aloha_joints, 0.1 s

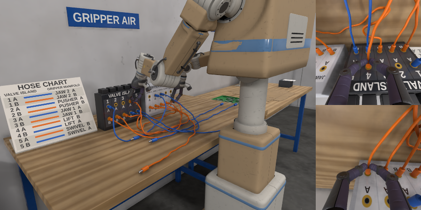R joints 50 2 -34 39 -37 -59 -29, 559 -167 71, 33 0 -94, -3 100 0, 3, tips 0 -10 146, 0 9 147. L joints 35 1 -22 72 -19 -79 -49, 553 160 137, 45 0 -89, 0 100 0, 1, tips 0 9 147, 0 -9 148. Torso joints 672. Base. Camera -352 835 416, 71 -66 -27, -69 -73 -3
[0.613, 0.012, -0.392, 1.257, -0.336, -1.378, -0.851, 0.01, 0.000, 0.009, 0.147, 0.000, -0.009, 0.148, 0.872, 0.032, -0.598, 0.675, -0.648, -1.022, -0.506, 0.02, 0.000, -0.010, 0.146, 0.000, 0.009, 0.147, 0.672, 0.000, 0.000, 0.000]

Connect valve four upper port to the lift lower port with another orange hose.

[0.635, 0.014, -0.405, 1.221, -0.325, -1.347, -0.853, 0.00, 0.000, 0.000, 0.144, 0.000, 0.004, 0.143, 0.900, 0.018, -0.605, 0.614, -0.611, -0.985, -0.539, 0.00, 0.000, -0.003, 0.144, 0.000, 0.000, 0.143, 0.672, 0.000, 0.000, 0.000]
